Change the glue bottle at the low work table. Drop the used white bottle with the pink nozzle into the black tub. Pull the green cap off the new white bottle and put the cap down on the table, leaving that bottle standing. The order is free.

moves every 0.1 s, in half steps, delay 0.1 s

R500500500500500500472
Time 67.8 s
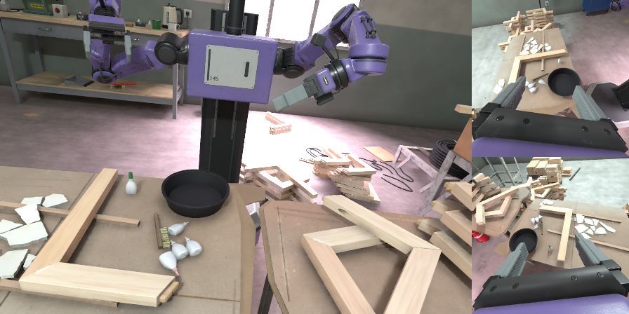C528 R413540458529560425408497462094e370571547 L527548412418557503519524595094e586501492

R507508490e497490503
R520520472501502501500e489472506
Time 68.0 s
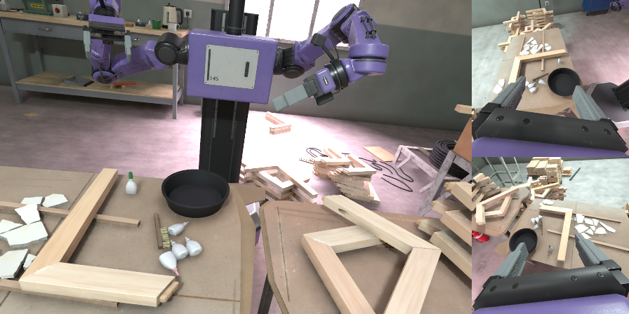C528 R413540458529560425408497462079e370571547 L527548412418557503519524595094e586501492

R536536449504502501500e480448504
R550550430504502501500e476424494
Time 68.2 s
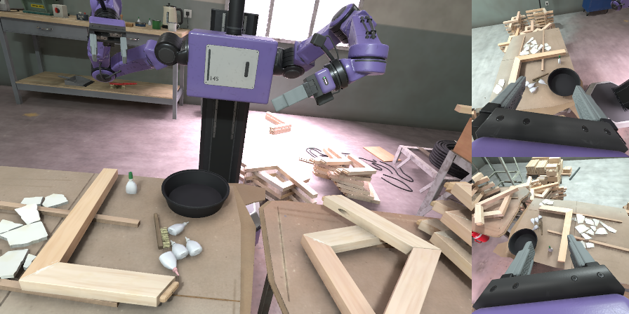C528 R415542455528561426407497463066e370569547 L527548412418557503519524595094e586501492

R560560416506502500500
R566566409506504500500
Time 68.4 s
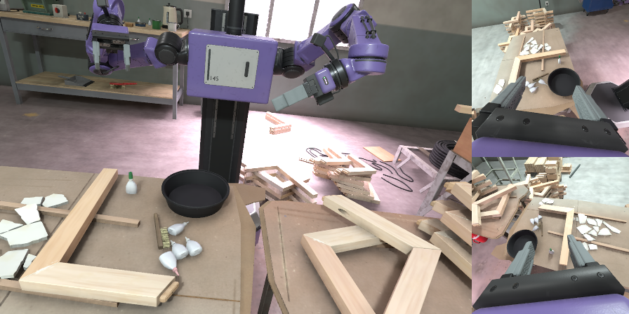C528 R421548447527563427407498463066e366559546 L527548412418557503519524595094e586501492

R566566406504504501500
R566566406504504501500
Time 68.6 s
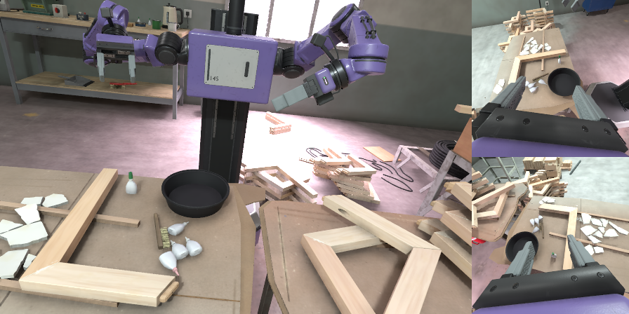C528 R427554438526564428407498464066e365549540 L527548412418557503519524595094e586501492

R565566408504502501500
R565566408504504501500
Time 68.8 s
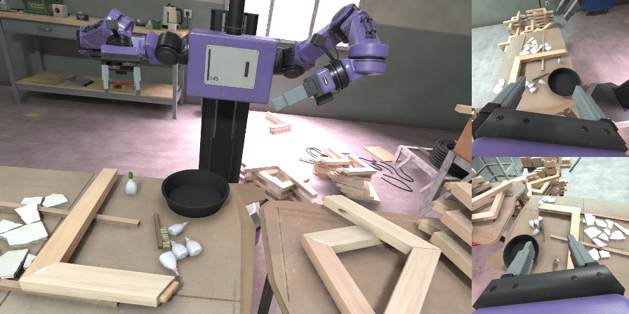C528 R431559432525565429406498465066e365544536 L527548412418557503519524595094e586501492

R565566408504504501500
R566566406504504501500
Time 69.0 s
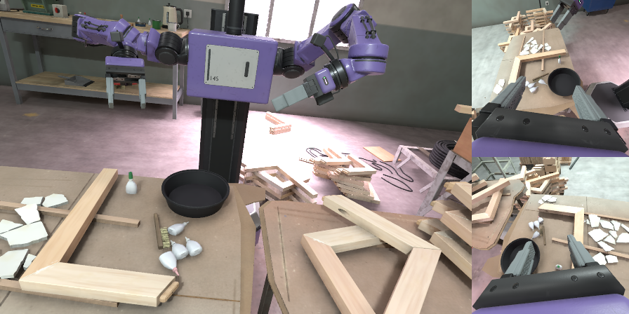C528 R438566421524567430406498467066e369527522 L527548412418557503519524595094e586501492

R568566405504502498500
R569566406504502498500
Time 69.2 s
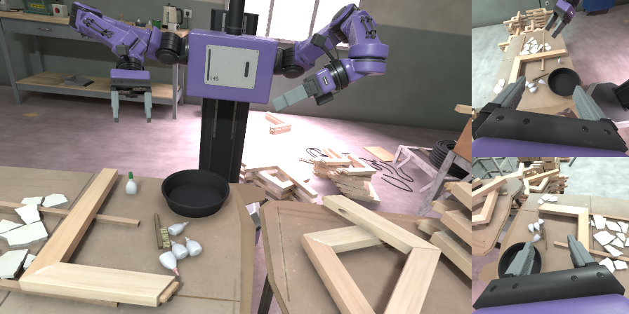C528 R444572413523569431405499467066e375520511 L527548412418557503519524595094e586501492

R568566408506502500500e581490387
R568566408504504501500
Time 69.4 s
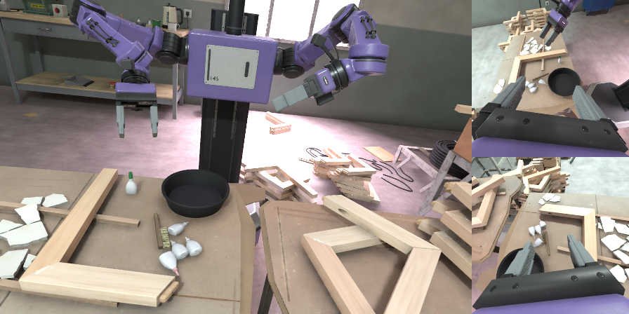C528 R450578404522570432405499468066e383518501 L527548412418557503519524595094e586501492

R568566408504504501500
R569566406503504500500
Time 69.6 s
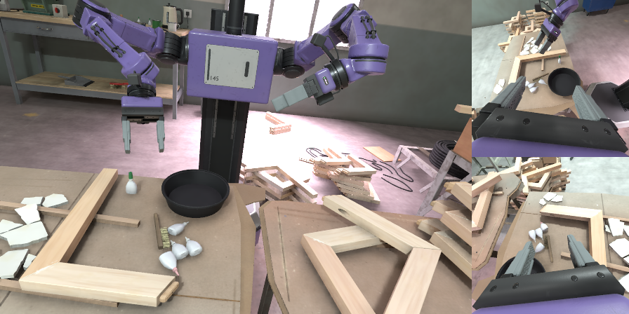C528 R456585396521571433405499469066e391519491 L527548412418557503519524595094e586501492

R566564406503502500500
R565562408504502501500
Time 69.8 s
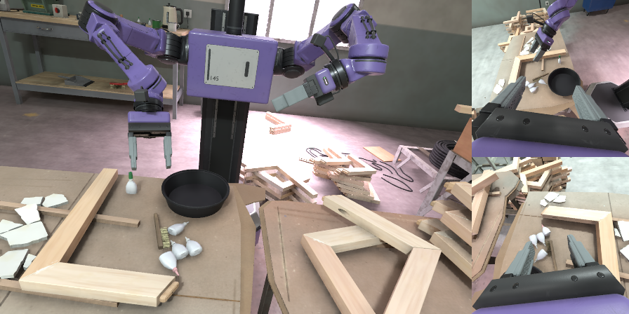C528 R461589389521572434405500470066e395520487 L527548412418557503519524595094e586501492

R557554419504502501500
R548544433
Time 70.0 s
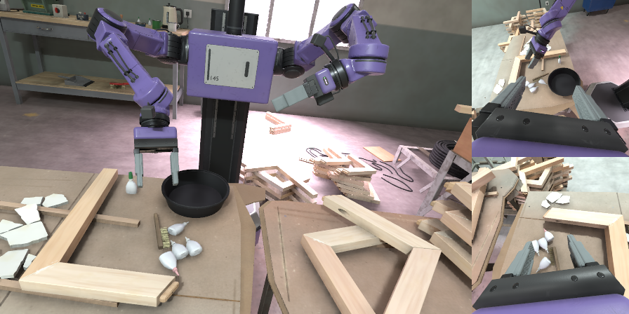C528 R466595381520574435404500470066e404524480 L527548412418557503519524595094e586501492

R535530453500502500500
R521520468500502500500
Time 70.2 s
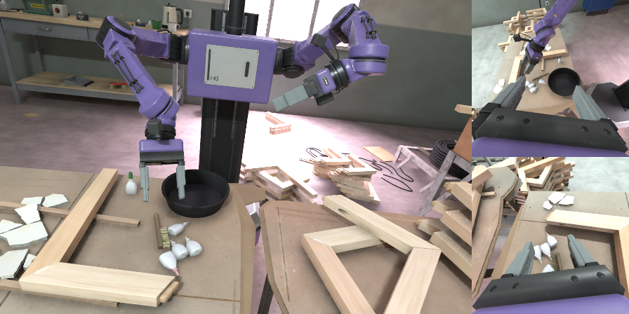C528 R471599375520574436404500471066e412529476 L527548412418557503519524595094e586501492

R512510481
R508506488
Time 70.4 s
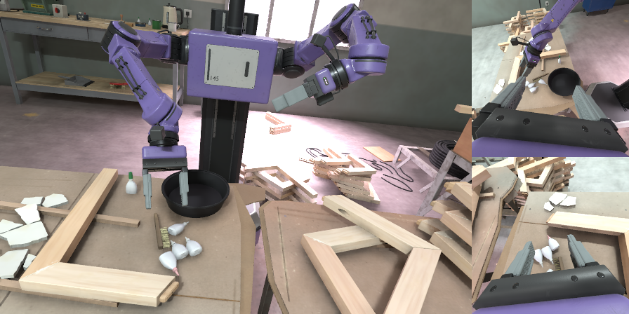C528 R473601373519575436404500471066e418532473 L527548412418557503519524595094e586501492

hold
hold
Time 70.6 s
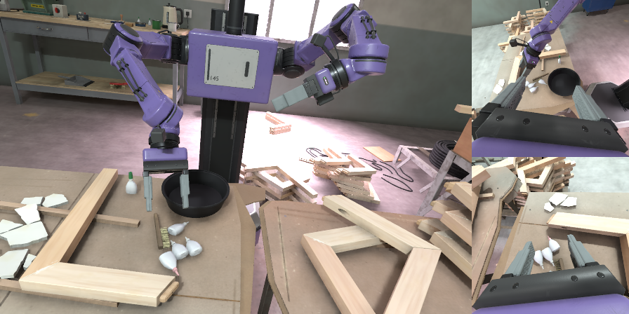C528 R473601372519574436404500472066e418533473 L527548412418557503519524595094e586501492

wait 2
R500506500e501506499 L500504500e500506500
R500520500e501518499 L500518500e500520500
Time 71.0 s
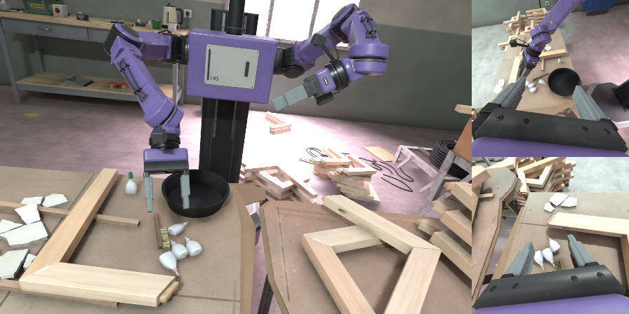C528 R473601372519574436404500472066e418533473 L527548412418557503519524595094e586501492

R500538500e501536499 L500536500e500536500
R500554500e501550499 L500554500e501548499
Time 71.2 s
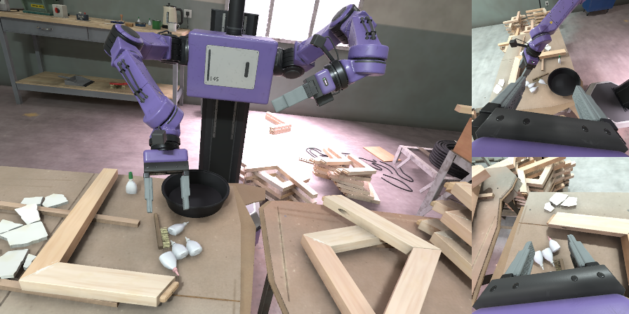C528 R473602372519574436404500472066e419534473 L527549412418557503519524595094e586502492

R499558499e501554499 L500558500e501552499
R500556500e501554499 L500558500e501552499
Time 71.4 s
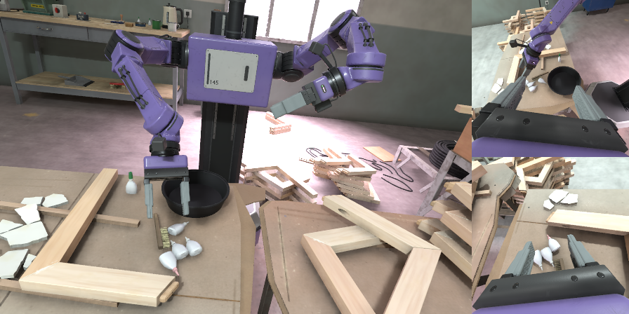C528 R473608372519574436404500472066e419541473 L527555412418557503519524595094e586509492

R500548500e500550500 L500550500e500548500
R500544500e500546500 L501546501e500546500
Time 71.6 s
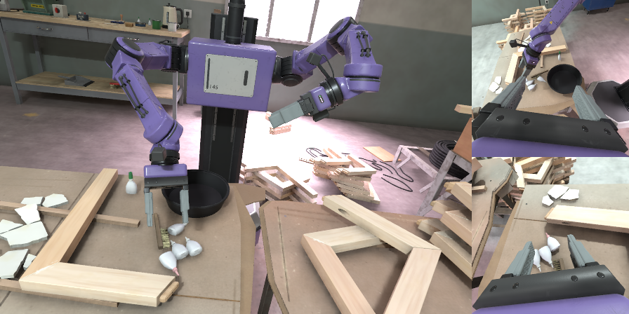C528 R473612372519574436404500472066e419543473 L527559412418557503519523595094e586511492

R500538500e500542500 L500540500e499544501
R500526500e499534501 L500526500e497538503
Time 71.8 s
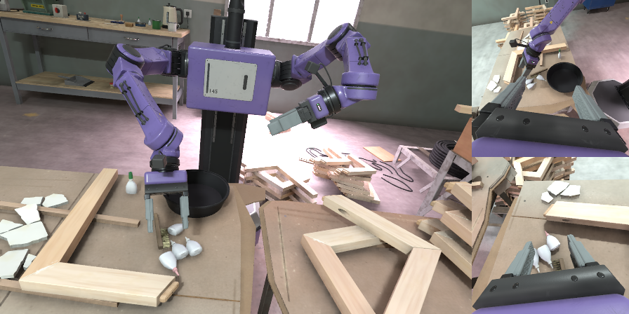C528 R473618372519574436404500472066e419549473 L527565412418557503519524595094e586517492

hold
hold
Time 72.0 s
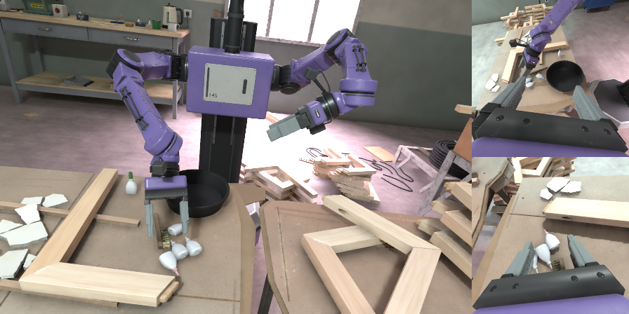C528 R473620372519574436404500472066e419551473 L527567412418557503519524595094e586520492

hold
hold
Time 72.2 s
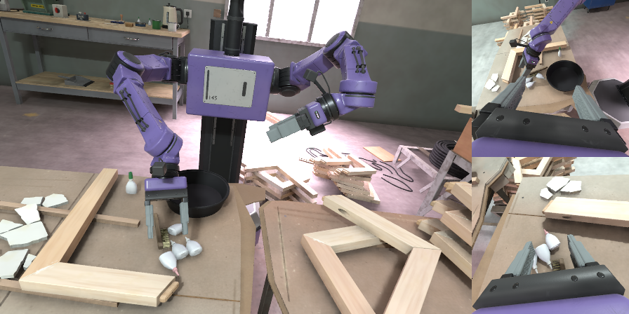C528 R473620372519574436404500472066e418551473 L527567412418557503519524595094e586520492

hold
R504520487503502500480
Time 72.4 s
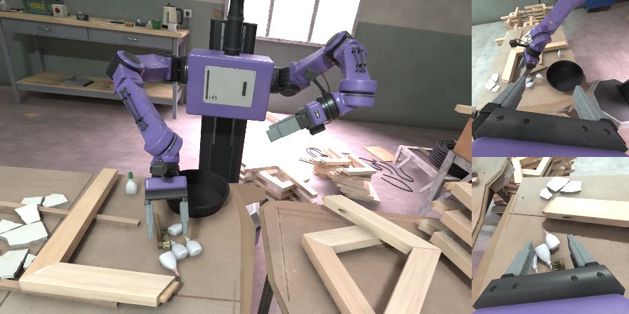C528 R473620372519574436404500472066e419551473 L527567412418557503519524595094e586520492

R509536476504502501500
R513548468506502503500
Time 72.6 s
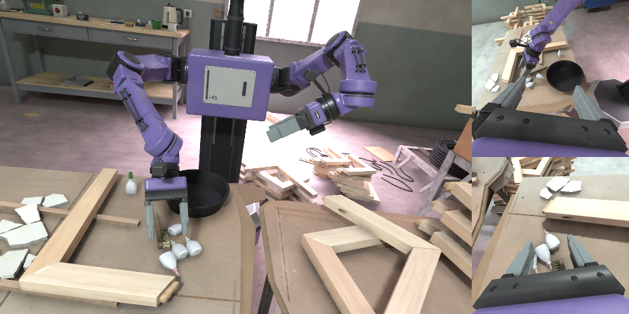C528 R473621371519575436404500472046e421554472 L527567412418557503519524595094e586520492

R512546465 L500502500
R511540470
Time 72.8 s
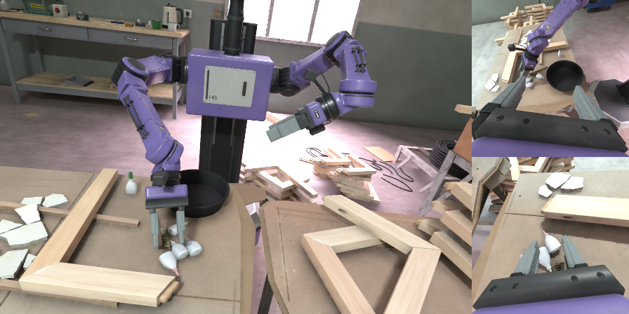C528 R474625368518576437404500473046e424557471 L527567412418557503519524595094e586520492

R509534473500500500500
R507530474
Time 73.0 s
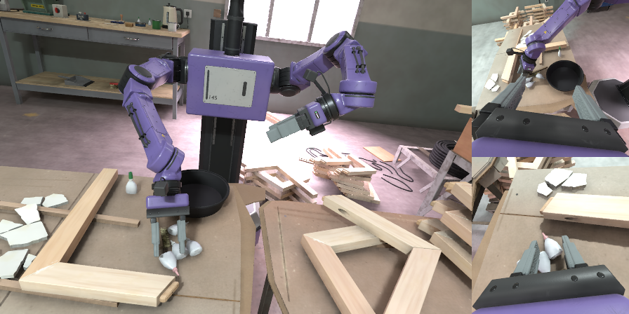C528 R475629365517577438404500473046e429561470 L527567412418557503519524595094e586520492

R506528476
R505520483
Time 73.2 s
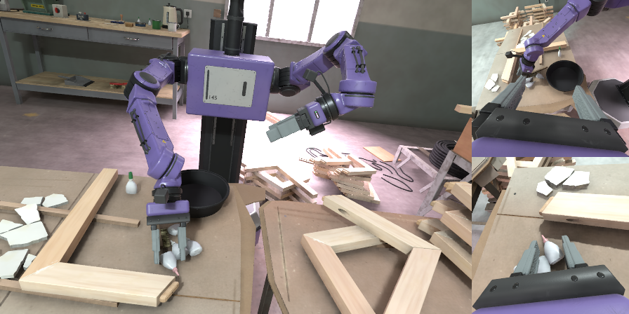C528 R476631363518577438404500473046e433565470 L527567412418557503519524595094e586520492

hold
hold
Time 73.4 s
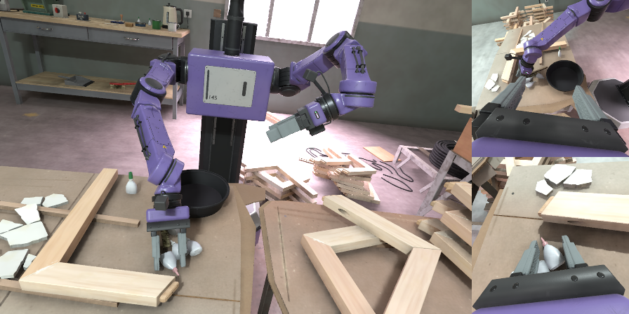C528 R477634361518577438404500473046e438570470 L527567412418557503519524595094e586520492

hold
hold
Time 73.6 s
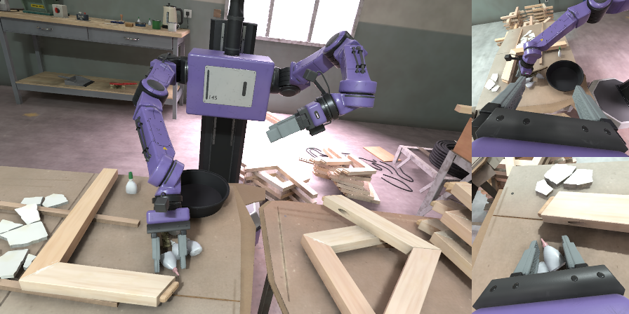C528 R477634361518577438404500473046e438570470 L527567412418557503519524595094e586520492

R500500500500500500496
hold
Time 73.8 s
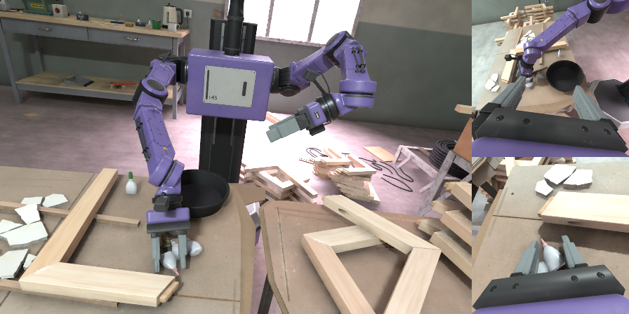C528 R477634361518577438404500473046e438570470 L527567412418557503519524595094e586520492

R500500500500500500496
hold
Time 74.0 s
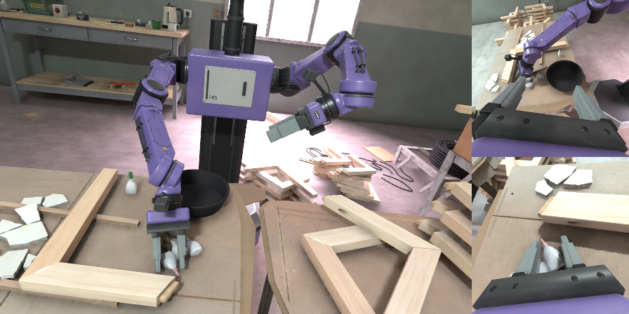C528 R477634361518577438404500473038e438570470 L527567412418557503519524595094e586520492

R500500500500500500496
hold
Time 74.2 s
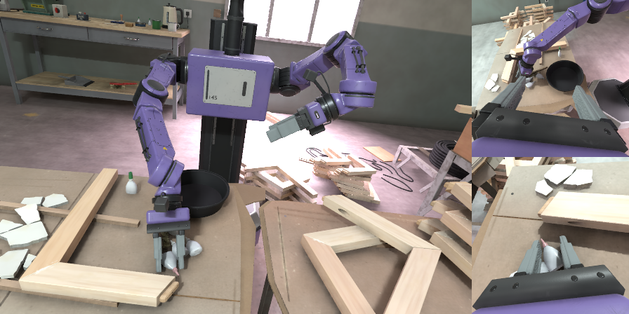C528 R477634361518577438404500473034e438570470 L527567412418557503519524595094e586520492

R499500501500500500496
hold
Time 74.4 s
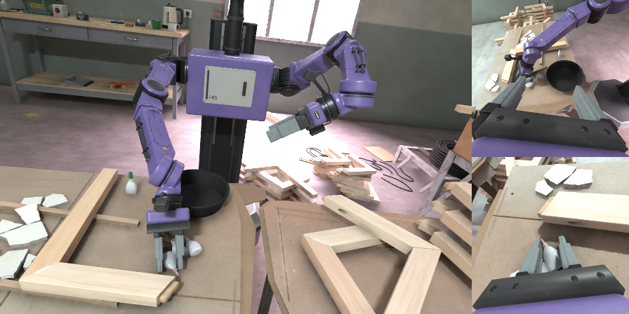C528 R477634361518577438404500473030e438570470 L527567412418557503519524595094e586520492

R500498500500500500496
R500498500
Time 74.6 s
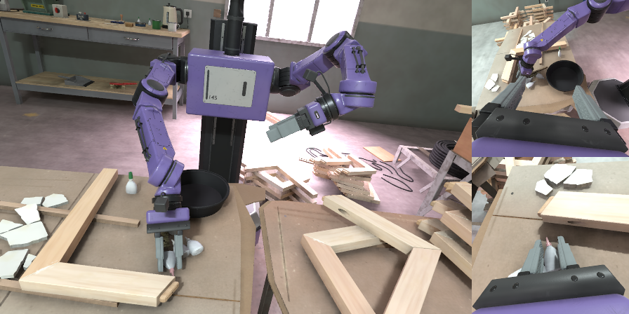C528 R476634361518577438404500473028e438569470 L527567412418557503519524595094e586520492

R500500500500500500496
R500500500
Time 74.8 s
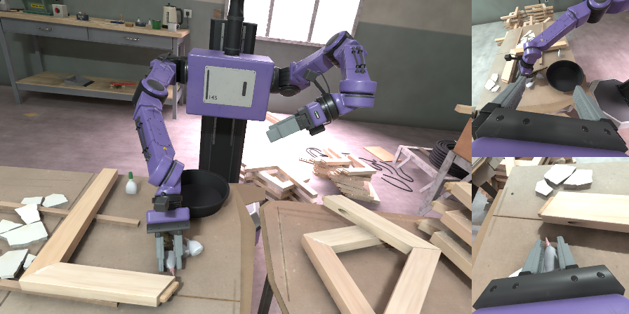C528 R477634361518577438404500473028e438569470 L527567412418557503519524595094e586520492

R499490501
R500472506
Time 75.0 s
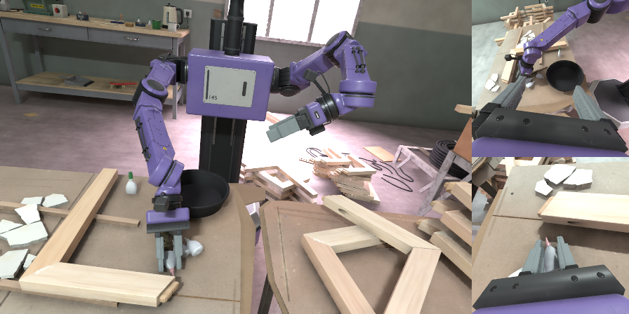C528 R476634361518577438404500473028e438570470 L527567412418557503519524595094e586520492

R496450510
R498432514
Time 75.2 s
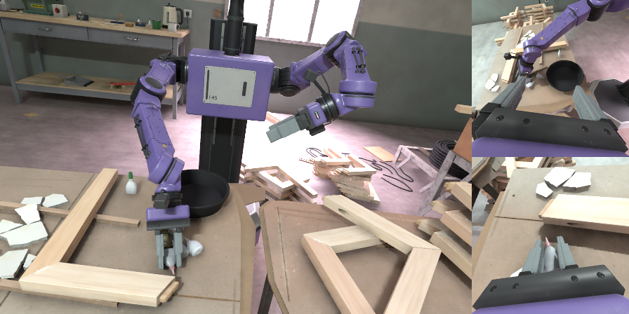C528 R476631361517576438404500473028e436568470 L527567412418557503519524595094e586520492

R495428514
R496438513
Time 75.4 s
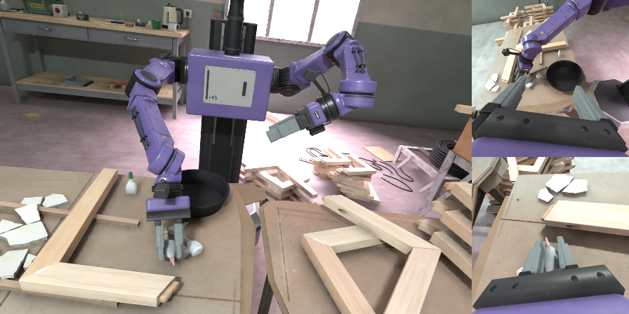C528 R476623363517576438404500473028e431560470 L527567412418557503519524595094e586520492

R498458509
R500478503
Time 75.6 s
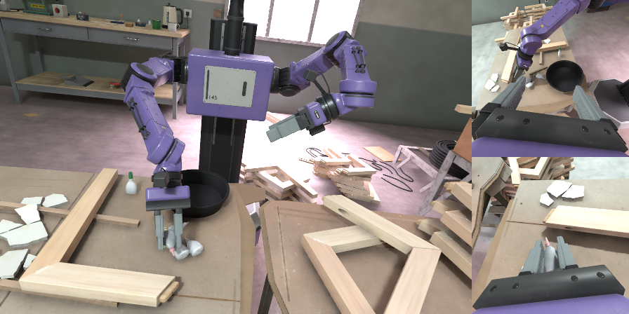C528 R476619364517576438404500473028e429557471 L527567412418557503519524595094e586520492

hold
R500498500
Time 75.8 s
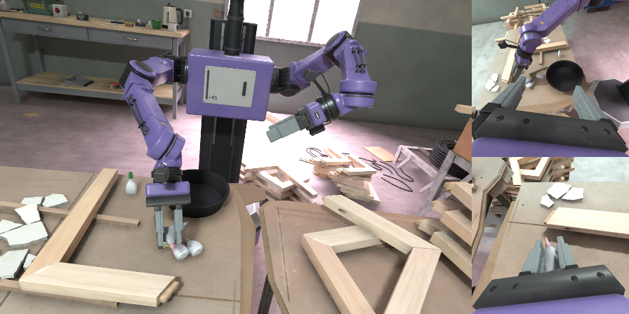C528 R476618364517577438404500473028e429557471 L527567412418557503519524595094e586520492

hold
hold
R502496521501500501500
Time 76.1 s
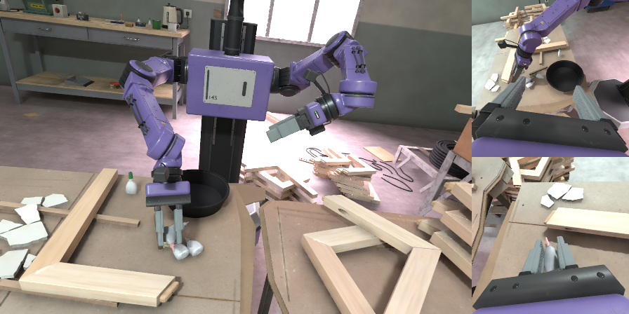C528 R476618364518577438404500473028e429557471 L527567412418557503519524595094e586520492

R505492548504498501500
R510486582506496503500
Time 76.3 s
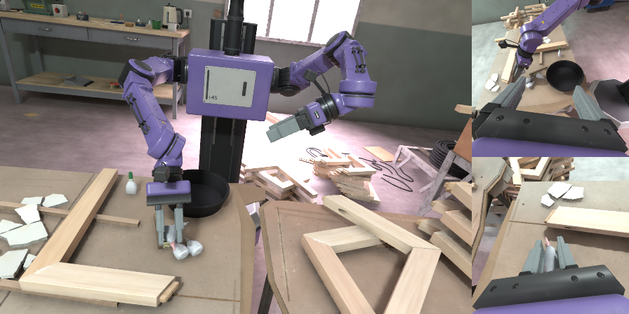C528 R476617367517577439404500472028e426554471 L527567412418557503519523595094e586520492

R512482606509494502500
R514480621510494504500
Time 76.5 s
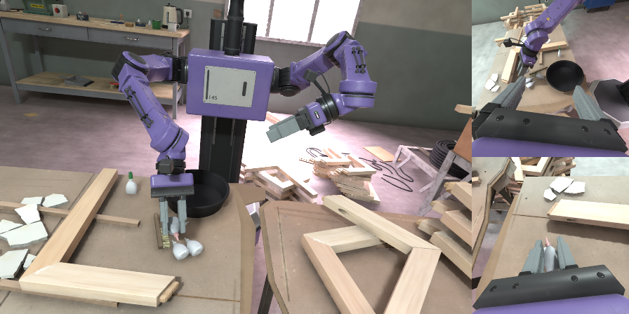C528 R477616376518578440404499471028e420548473 L527567412418557503519524595094e586520492

R516480625511494502500
R516482628513494504500
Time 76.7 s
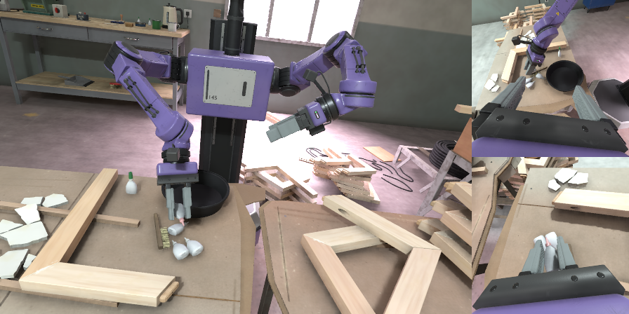C528 R479614387518580443405499469028e414542476 L527567412418557503519524595094e586520492

R516482628513492504500
R515486627513492504500
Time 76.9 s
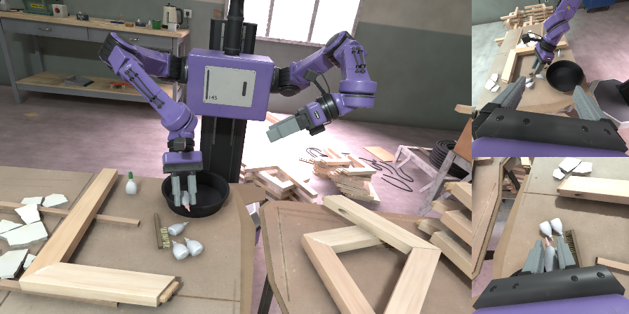C528 R480612398519582446406500467028e410537479 L527567412418557503519523595094e586520492

R514494624510494504500e472458531
R514520613509494502500e481472521
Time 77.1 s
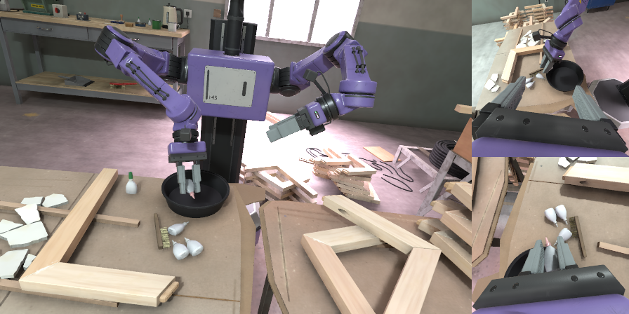C528 R481611407519583448406500465028e408536481 L527567412418557503519524595094e586520492

R512546597509496502500e492490509
R509570570e501514493
